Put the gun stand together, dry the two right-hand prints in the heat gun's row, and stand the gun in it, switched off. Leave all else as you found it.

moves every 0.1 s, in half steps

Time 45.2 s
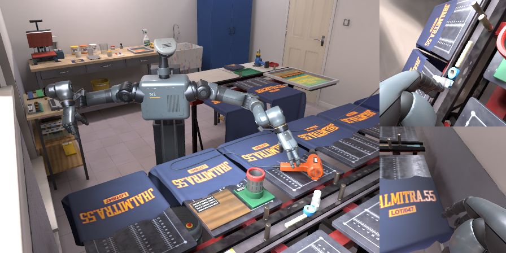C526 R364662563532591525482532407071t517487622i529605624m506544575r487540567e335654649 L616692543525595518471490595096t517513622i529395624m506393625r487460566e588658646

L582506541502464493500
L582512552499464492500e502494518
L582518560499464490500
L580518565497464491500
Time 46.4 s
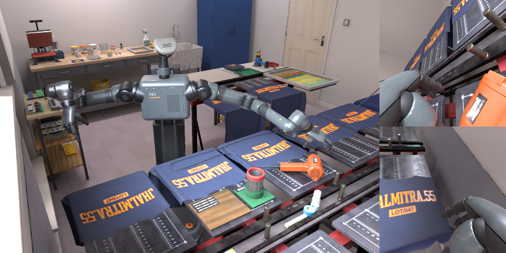C526 R364662563532591525482532407071t517487622i529605624m506544575r487540567e335653649 L668701580521592532411504546096t517513622i529395624m506393625r487460566e587661653

L517504513499494498500
hold
hold
hold
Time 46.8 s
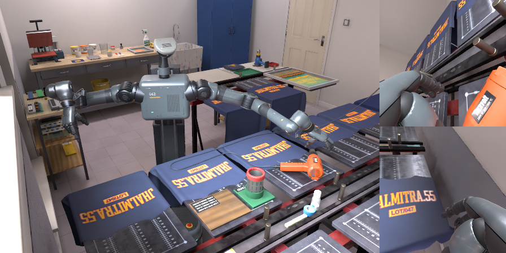C526 R364662563532591525482532407071t517487622i529605624m506544575r487540567e335653649 L671702582521592533409506542096t517513622i529395624m506393625r487460566e587660652

L490518495499500498500
L482538489
L482562489497500499500
L486574490
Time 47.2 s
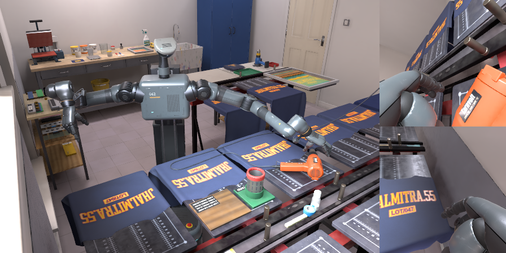C526 R364662563532591525482532407071t517487622i529605624m506544575r487540567e335653649 L668709581522592532409507542096t517513622i529395624m506393625r487460566e586664652

L492578496
L497570497t500497501i500503501m500503500
L500550500t500495501i499505501m500505500
L500528500m500505500
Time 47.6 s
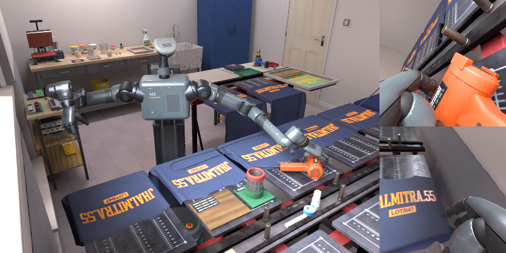C526 R364662563532591525482532407071t517487622i529605624m506544575r487540567e335653649 L667724580522592531409507542096t517510623i529398625m506396625r487460566e584670650

L498514501t500496501i500499500m500505500
Lt500493500i500497499m500505500
L499508503m500505500
Lt500495500m500505500
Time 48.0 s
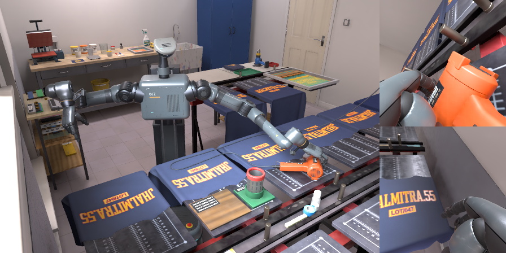C526 R364662563532591525482532407071t517487622i529605624m506544575r487540567e335653649 L667725580522593531409508542087t517503624i529398625m506401625r487460566e583671650

Lt500495500m500505500
Lt500494500m500505500
Lt500494500m500505500
Lt500499500m500505500
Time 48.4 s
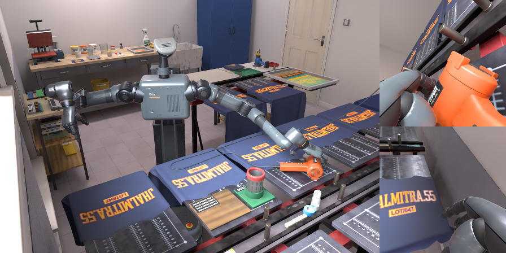C526 R364662563532591525482532407071t517487622i529605624m506544575r487540567e335653649 L667725580522593531409508542080t517498623i529397625m506407625r487460566e583671650

Lt500491501i500503501m500504500
Lt501472499i499512503m500512499r500500498
Lt502455493i499521504m500520497r500500497
Lt503452490i498523504m500523496
Lt503452489i498523503m500524496r500500497
Li499522503r500500497
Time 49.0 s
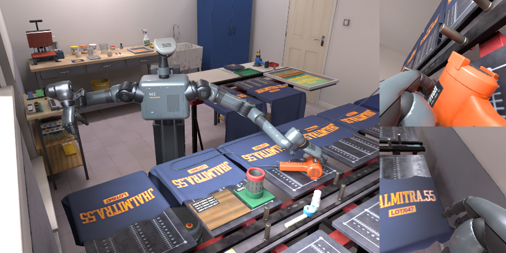C526 R364662563532591525482532407071t517487622i529605624m506544575r487540567e335653649 L667725580522593531409508541074t517496624i528400626m506409624r487460564e583671650

Li499521503
Li499518503r500500497
hold
hold
R513498500499498496500 L500498500t506451489i499521503r500499498
